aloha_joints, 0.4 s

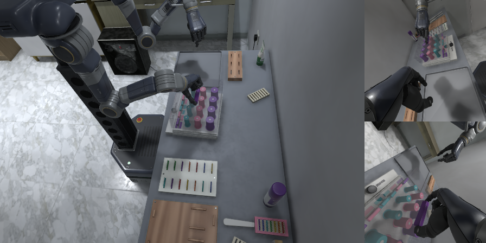R joints 8 7 -2 110 37 -92 -89, 440 -135 156, 42 -5 -91, 10 99 0, 46, tips 16 6 124, 15 89 126, 6 45 63, -10 42 56, -22 42 51. L joints 5 20 14 105 36 -115 -66, 417 190 182, 0 0 -100, -41 91 0, 18, tips 15 -24 124, 15 -70 126, 7 -43 74, -10 -41 66, -22 -39 60. Torso joints 635. Base. Camera 529 -756 881, -15 55 -82, 99 9 -12
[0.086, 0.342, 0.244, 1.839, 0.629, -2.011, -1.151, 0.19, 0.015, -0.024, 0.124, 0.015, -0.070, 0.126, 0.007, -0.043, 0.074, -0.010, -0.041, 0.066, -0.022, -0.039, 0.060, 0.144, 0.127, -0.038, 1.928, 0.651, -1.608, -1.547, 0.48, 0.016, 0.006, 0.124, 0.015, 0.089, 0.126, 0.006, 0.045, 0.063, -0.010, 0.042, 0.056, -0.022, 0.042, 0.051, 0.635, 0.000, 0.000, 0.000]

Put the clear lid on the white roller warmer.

[0.086, 0.341, 0.244, 1.840, 0.629, -2.011, -1.151, 0.19, 0.015, -0.024, 0.124, 0.015, -0.070, 0.126, 0.007, -0.043, 0.074, -0.010, -0.041, 0.066, -0.022, -0.039, 0.059, 0.144, 0.120, -0.038, 1.921, 0.650, -1.595, -1.556, 0.32, 0.016, 0.021, 0.124, 0.016, 0.075, 0.126, 0.006, 0.044, 0.064, -0.011, 0.041, 0.057, -0.021, 0.042, 0.051, 0.635, 0.000, 0.000, 0.000]
